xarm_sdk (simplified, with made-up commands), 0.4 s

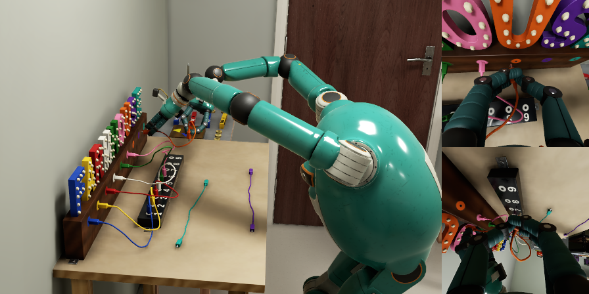R 570 -229 978, 29 66 -70, -95 13 -27, 0, tips 0 -8 145, 12 -4 141, -12 12 146. L 698 -169 1003, 66 -12 -74, -11 -99 6, 0, tips 0 6 144, 12 3 142, -12 -13 148. Base. Camera 307 1719 1744, 7 -92 -39, -100 -9 3
right.set_servo_cartesian([570.0, -229.1, 977.9, -158.8, 41.7, -83.5])
right.set_gripper_position(0)
right.move_thumb(0.0, -7.9, 144.6)
right.move_index(11.5, -3.6, 141.2)
right.move_middle(-11.5, 12.1, 146.1)
left.set_servo_cartesian([698.5, -169.4, 1003.3, 175.8, -41.7, -3.7])
left.set_gripper_position(0)
left.move_thumb(0.0, 6.5, 143.5)
left.move_index(11.5, 2.7, 141.7)
left.move_middle(-11.5, -13.3, 148.3)
base.move(0.0, 0.0, 0.0)

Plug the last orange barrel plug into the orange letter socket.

right.set_servo_cartesian([577.1, -230.9, 969.7, -158.9, 42.0, -83.0])
right.move_thumb(0.0, 15.1, 131.8)
right.move_index(11.5, -14.0, 134.2)
right.move_middle(-11.5, -20.4, 125.6)
left.set_servo_cartesian([715.4, -177.6, 954.7, 178.1, -48.7, -14.8])
left.move_thumb(0.0, -13.9, 132.2)
left.move_index(11.5, 11.0, 137.4)
left.move_middle(-11.5, 13.6, 135.3)
